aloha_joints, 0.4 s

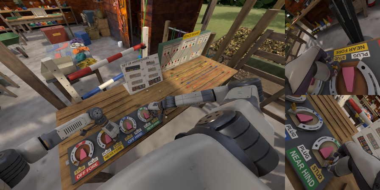R joints 21 78 -65 116 32 -25 37, 397 -322 912, -1 0 -100, 89 45 -1, 4, tips 16 33 124, 16 59 126, 7 45 63, -10 43 56, -22 42 51. L joints 63 16 -96 79 104 -74 -97, 394 -5 912, 0 0 -100, 90 44 0, 3, tips 16 -34 124, 17 -59 126, 6 -45 63, -10 -44 56, -22 -42 51. Torso joints 864. Base. Camera 115 -44 1573, 55 -37 -75, -55 -83 0
[1.093, 0.285, -1.673, 1.383, 1.822, -1.287, -1.702, 0.03, 0.016, -0.034, 0.124, 0.017, -0.059, 0.126, 0.006, -0.045, 0.063, -0.010, -0.044, 0.056, -0.022, -0.042, 0.051, 0.363, 1.366, -1.131, 2.019, 0.562, -0.434, 0.640, 0.04, 0.016, 0.033, 0.124, 0.016, 0.059, 0.126, 0.007, 0.045, 0.063, -0.010, 0.043, 0.056, -0.022, 0.042, 0.051, 0.864, 0.000, 0.000, 0.000]

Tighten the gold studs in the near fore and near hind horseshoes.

[1.154, 0.087, -1.774, 1.235, 1.779, -1.583, -2.190, 0.00, 0.018, -0.050, 0.119, 0.018, -0.045, 0.120, 0.006, -0.045, 0.063, -0.010, -0.044, 0.056, -0.022, -0.042, 0.050, 0.105, 1.210, -0.866, 2.147, 0.124, -1.017, 1.433, 0.00, 0.017, 0.047, 0.120, 0.018, 0.045, 0.121, 0.006, 0.045, 0.063, -0.010, 0.043, 0.056, -0.021, 0.041, 0.051, 0.863, 0.000, 0.000, 0.000]
